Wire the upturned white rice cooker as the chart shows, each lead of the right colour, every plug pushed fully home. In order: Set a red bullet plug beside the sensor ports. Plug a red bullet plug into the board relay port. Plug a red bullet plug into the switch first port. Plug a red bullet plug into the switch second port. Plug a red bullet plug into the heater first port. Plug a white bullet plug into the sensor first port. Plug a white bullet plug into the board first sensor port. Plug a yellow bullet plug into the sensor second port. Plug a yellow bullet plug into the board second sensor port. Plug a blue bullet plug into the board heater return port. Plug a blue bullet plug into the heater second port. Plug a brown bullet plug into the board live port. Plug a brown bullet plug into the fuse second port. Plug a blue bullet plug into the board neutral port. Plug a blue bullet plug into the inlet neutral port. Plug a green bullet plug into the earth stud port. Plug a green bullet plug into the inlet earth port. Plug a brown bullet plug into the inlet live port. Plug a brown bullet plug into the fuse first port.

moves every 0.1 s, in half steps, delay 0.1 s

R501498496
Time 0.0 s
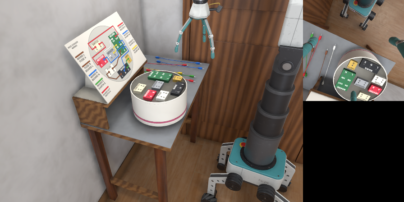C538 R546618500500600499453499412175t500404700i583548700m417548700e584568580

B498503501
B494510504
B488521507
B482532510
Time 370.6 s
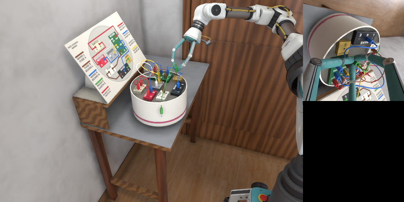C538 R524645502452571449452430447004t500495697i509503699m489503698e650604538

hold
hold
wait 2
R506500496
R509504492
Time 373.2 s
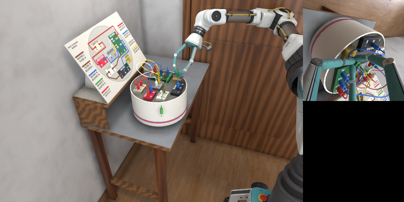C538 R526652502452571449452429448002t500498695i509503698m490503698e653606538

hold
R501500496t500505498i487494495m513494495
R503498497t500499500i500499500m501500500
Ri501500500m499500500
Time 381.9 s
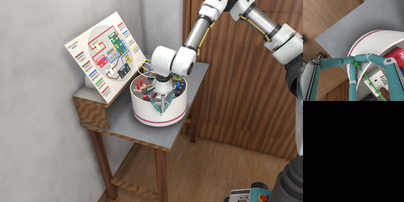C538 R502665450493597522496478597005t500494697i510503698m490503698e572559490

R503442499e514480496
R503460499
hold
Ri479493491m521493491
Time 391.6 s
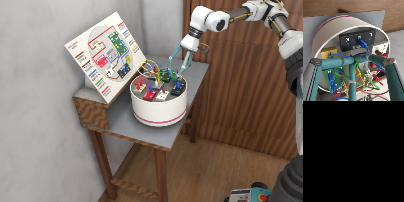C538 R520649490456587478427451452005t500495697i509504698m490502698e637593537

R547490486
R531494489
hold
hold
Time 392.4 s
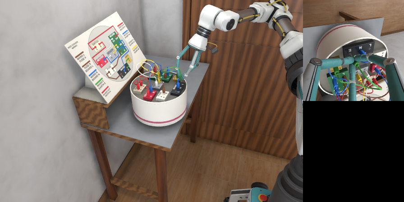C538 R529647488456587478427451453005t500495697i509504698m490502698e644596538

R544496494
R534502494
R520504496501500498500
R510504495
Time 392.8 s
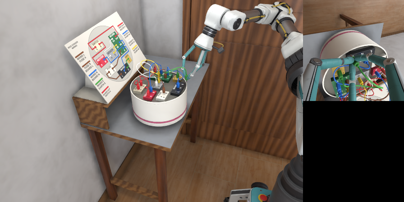C538 R535647487456587478427451453005t500495697i509504698m490502698e649599538

hold
hold
hold
R491496501
R480496504499500502500e492492499
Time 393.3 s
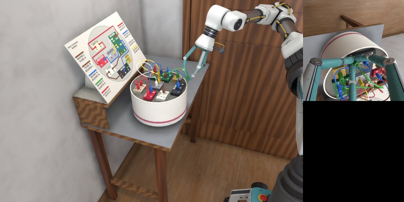C538 R536648487457587478426452453005t500495697i509504698m490502698e649600538

R471500505e485486499
R470504502
R472504501
R475504500
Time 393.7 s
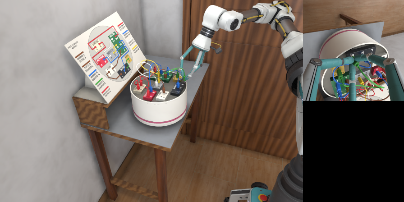C538 R532648488456587477427451453004t500495697i509504698m490502698e647597538

R479502499
R484498497
R491496497
hold
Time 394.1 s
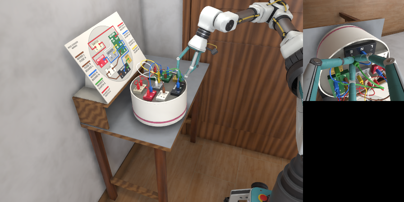C538 R528649488456587477427451453004t500495697i509504698m490502698e643596538

hold
R501498496
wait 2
R503500497503500505500
R506500496505500510500
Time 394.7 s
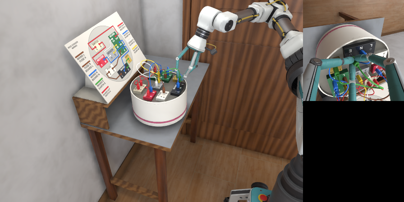C538 R527649488456587477427451453004t500495697i509504698m490502698e643595538

R506502496
R505502497
R501504496
R499506496
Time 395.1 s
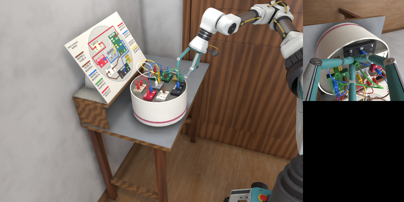C538 R528650488453586479429449452004t500495697i509504698m490502698e645597538

R501506496
R501506496
hold
R501504498
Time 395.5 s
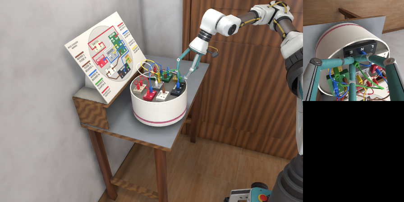C538 R528651488452585479429449452004t500495696i509504698m490503698e645598538

hold
hold
hold
hold
R501498496t500503499i491496497m509497497
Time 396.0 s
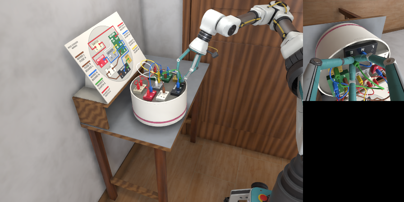C538 R528651488452585479429449452004t500495696i509504698m490502698e645598538

R499494496t500499500i500500501m500500501
Ri501500500m499500500
R499494497t500498500i501501500m499501500
R500486500501500496500t500498500i501501499m499501499
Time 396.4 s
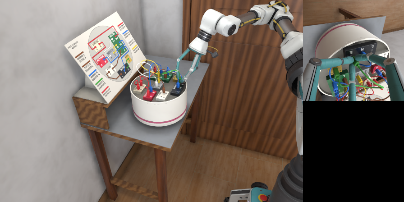C538 R527651488453586479429449452008t500494697i511505699m488503699e645598538

R500476500504500493500t500497500i502501499m498502499
R498466499507498485500i502501500
R497464497508496475500i501501500
R493470496511496468500t500497501i501501500m499502500e427430484
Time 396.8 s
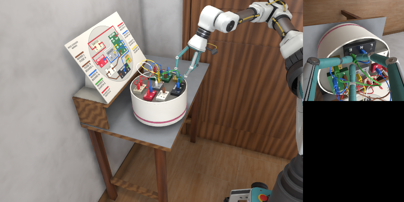C538 R527647488457588481427454451013t500491697i513506699m486505698e642595538

R490478492512496464500t500496503i499501501m501502501
R488484492511496466500t500498501i496499499m504500499
R490490492510498470500t500509497i485492495m515493495
R494496494506498481500t500503501i498499501m502500501
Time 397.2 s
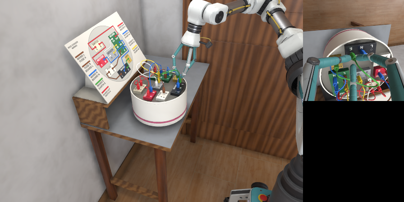C538 R527645488475596486420472446012t500488698i510506698m489506698e630583535

R499500497i500500502m499501503
R503502497t500500502i500501502m499501503
R503504499t500504500i497498500m503498500
R501508496t500505500i496498500m505497500
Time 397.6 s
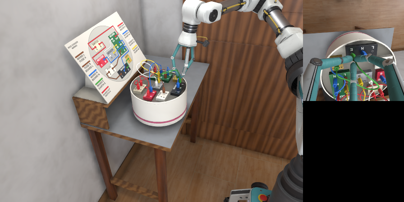C538 R527645488482597487419478445006t500491700i508504699m491505700e624580533

R501514496t500505500m504498500
R501518496t500505500i501500500m504498500
R501522496501500498500t500506500i501500500m500500499
R499522496t500504498i495497498m505497498
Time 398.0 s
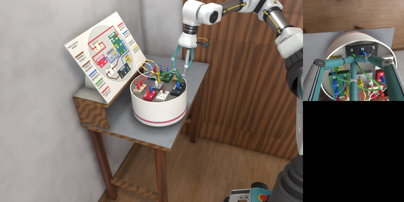C538 R527646488481597487419477445001t500495700i507504700m493504700e624580533

R499522496t500508496i489494496m511493496
hold
Rm511493497
hold
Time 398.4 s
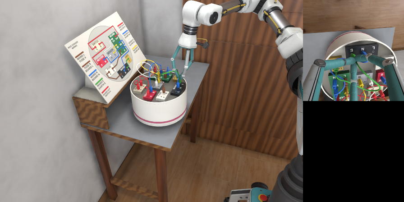C538 R527647488481597488419477446000t500499698i509504700m493505699e623580533

Rt500505498
R501514496t500501499i492496497m507495498
R501508496t500496501i496499499m503498500
R501502496t500487501i504504500m494503501
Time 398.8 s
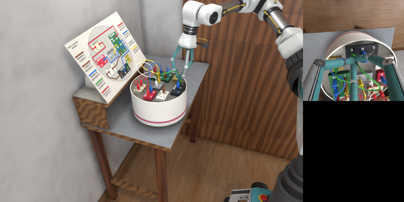C538 R527647488481597488419477446000t500498698i509503699m493504698e623581533

R503498497t500482501i508507500m490506501
R503490497t500483501i510508500m488507501
R503480499t500494500i506504500m494503500
Ri501500500m499500500
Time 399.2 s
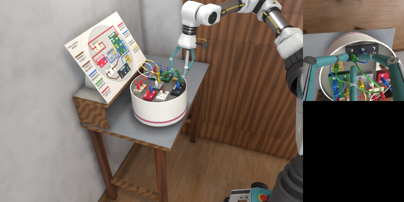C538 R527647488482598488419478445028t500479699i517510699m482510699e623580533

Rt500502500
Rm501499500
Rm501500500
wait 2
R504498495t500505500i496498500m504498500
R504500495
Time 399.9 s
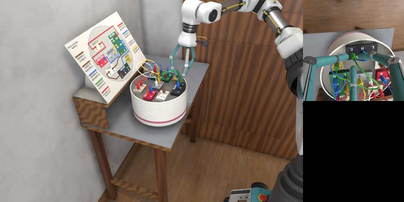C538 R527645488482598488419478445026t500481699i517510699m483510699e623580533

Rt500505500i496498500
Rt500505500i496498500m503498500
R501498496i496498500m503498500
Rt500505500i496498500m503498500
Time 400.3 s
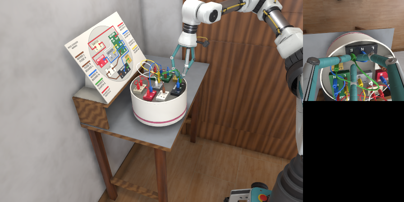C538 R527645488482598488419478445015t500487699i512507699m488507699e623580533

Rt500505500i496498500m503498500
Rt500505500i496498500m503498500
Rt500505500i496498500m504498500
Rt500505500i496498500m504498500
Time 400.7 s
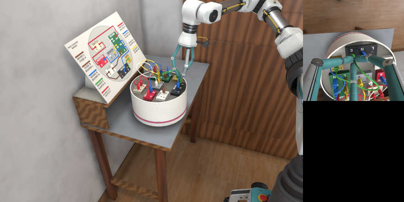C538 R527645488482598488419478445003t500494699i507504699m491505699e623580533

Rt500505500i496497500m504498500
Rt500506500i495497500m505497500
R501500498i494496499m505497499
R501504498t500503499i493495499m506496499
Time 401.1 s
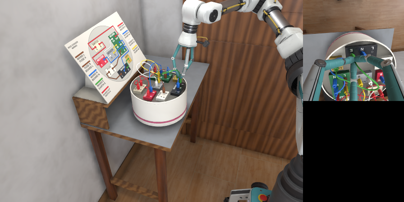C538 R527645488482598488419478445000t500497701i506504701m493505700e623580533

R499510496m507495498e502500501
R499514496i496497498m503498499
R501520496t500512496i487492494m511493495
R503524497
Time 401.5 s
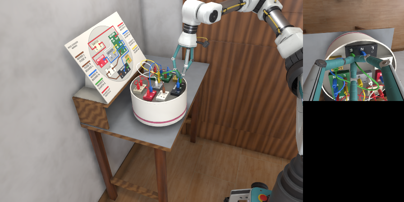C538 R527645487482598488419478445000t500496701i506504702m494504701e623579533

R505524497
R503524497
R501524496t500508497
R499524496501500498500
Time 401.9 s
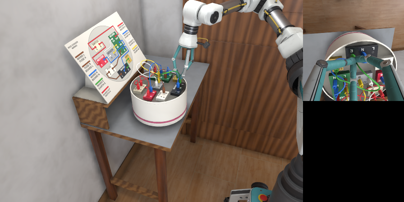C538 R527646488481597488419477445000t500501699i506505701m493503700e624580533

hold
R499522496t500507498
R499516496t500502499i491493496m509495497
R499508496t500498500i494495497m506497498
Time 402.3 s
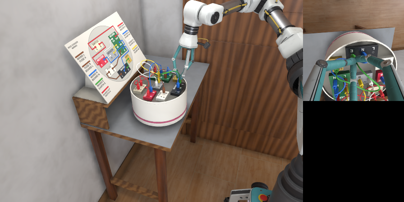C538 R527646488480597488419477446000t500501699i506505701m493504700e624580533

R499504496t500489501i502500498m499501499
R501498496t500482501i507503498m494505499
R501492496t500477501i511507499m490508500
R501484496t500488500m490508500
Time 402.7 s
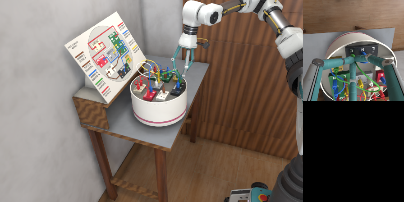C538 R527647488481597488419478446007t500490699i509505699m491504699e623580533

Rt500498500i504502500m496503500
Ri500500501m500500501
Rt500502500i499499500m502499500
Rm501499500
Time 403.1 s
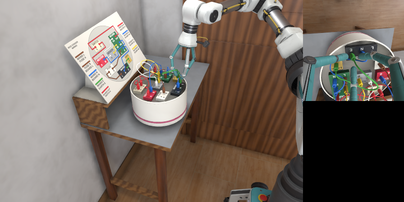C538 R527645487482598488419478445027t500480699i517510700m483510700e623579533

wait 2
R501500498t500504500i496498500m504497500
R503502499
Rt500504500i496498500m504498500
Rt500504500i496498500m504498500
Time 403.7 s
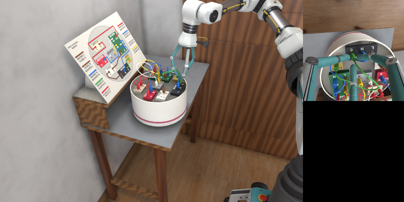C538 R527645488482598488419478445019t500484699i514508699m486508699e623580533

Rt500504500i496498500m504498500
Rt500504500i496498500m504498500
Rt500504500i496498500m504498500
Rt500504500i496498500m504498500
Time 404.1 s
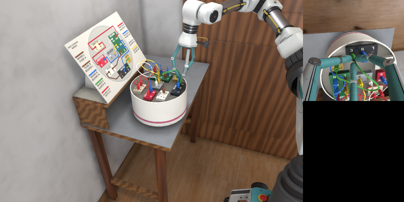C538 R527645488482598488419478445007t500489699i508505699m492505699e624580533

Rt500504500i496498500m504497500
Rt500504500i496497500m505497500
Rt500504501i495497500m505497500
Rt500505500i494497499m506497499
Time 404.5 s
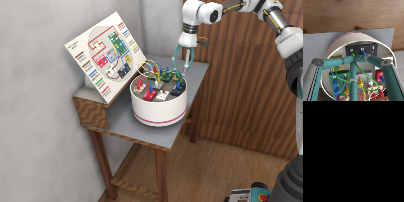C538 R527645488481598488419478445001t500494700i506503700m494503701e624580533

R501502498t500506500i493496499m502499499
R501504498t500506498i492496497m508496497
R501510498t500510496i487493494m514493494
R501516498i487492494
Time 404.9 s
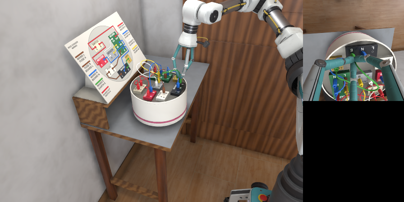C538 R527645488481597488419478445000t500496701i505503701m494503701e624580533

R501522496
R501526496m513492495
R501526496
R501522498
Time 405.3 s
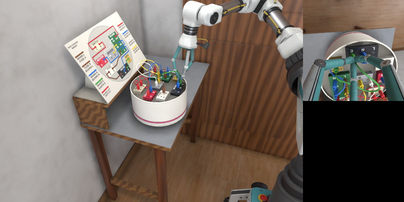C538 R527647488481597488419477445000t500497700i505504701m495504700e623581533

hold
R501520498
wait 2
R501512496t500504498i491496497m509495497
R501506496t500501499i495498498m505498498
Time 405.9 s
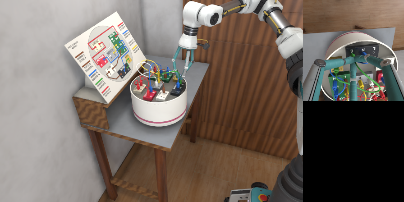C538 R527647488480597488419477445000t500497700i506503700m494503700e623581533

R501502496t500492500i504503499m497503499
R501496496t500487500i510507500m491506499
R503490497t500487500i513508500m488508500e503490497
R503484497i509505500m491506500e505490497
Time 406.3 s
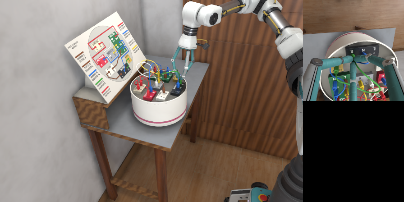C538 R527648488482598488419478446010t500489700i510505699m490505699e623581533

R505484497500500500500i502501500m498502500
Rt500499500m501499500
Rm502499500
hold
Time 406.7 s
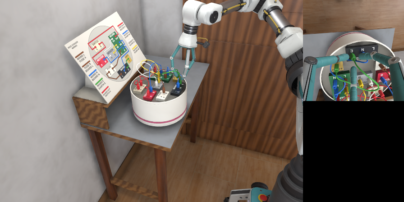C538 R527646488482598488419478445027t500481700i517510699m483510699e624579533

hold
R503468497
R506434500
R506386506501496503500
R506360519504488506500e509464486
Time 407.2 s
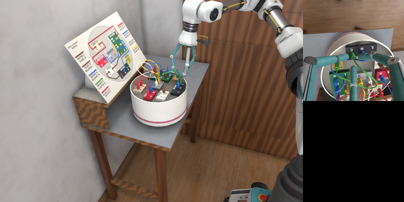C538 R528642488482598488419478446026t500481700i517510699m484510699e624578532

R497366554511476510500e514472490
R485392590516464514500e516488497
R472436621523454518500e516514508
R464474638526448522500e518530515
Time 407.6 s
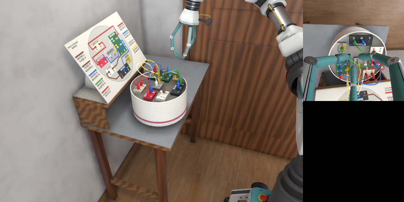C538 R527623493479597489425477438026t500481700i517510699m484510699e626573531

R464498646532442523500
R467508649538438525500
R464516650542434525500
R460526649547432524500
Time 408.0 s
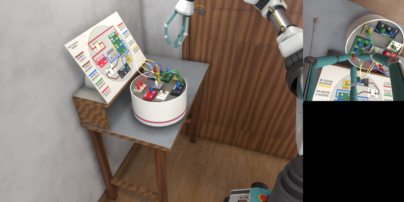C538 R521618517470595495450480416026t500481700i517510699m484510699e629579533

R451546640551432524500e518550516
R446564629556432523500e520552515
R445578619560432522500e516550514
R445584614563432519500
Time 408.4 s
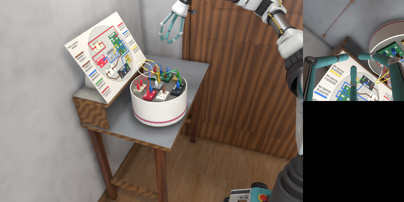C538 R511624545455589506492503400026t500481700i517510699m484510699e632587536

R442590609566434518500
R441594605566436516500t500497500i502501500m497501500
R440596598567442514500t500491500i507504500m492504500
R436600595566446512500t500489500i509505500m491505500
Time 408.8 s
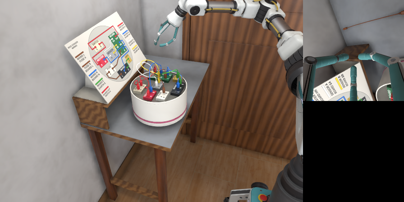C538 R500638564443580517527538412027t500480700i517510700m483510699e633595538

R431604593564450509500t500493500i507504500e460534501
R424610593563454507500m497502500e435528497
R417618595559460505500
R414626593555466506500
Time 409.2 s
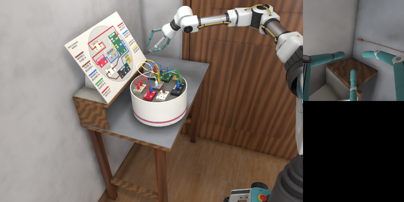C538 R490652579434571524546564438047t500470700i526515700m474515699e628601538

R422626569545472505500
R434618539537478504500
R450594511
R465572497512494502500
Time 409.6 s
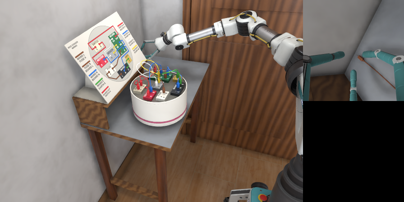C538 R475675595427561531555579471048t500470700i526515700m474515699e612608536

R479544493
hold
hold
hold
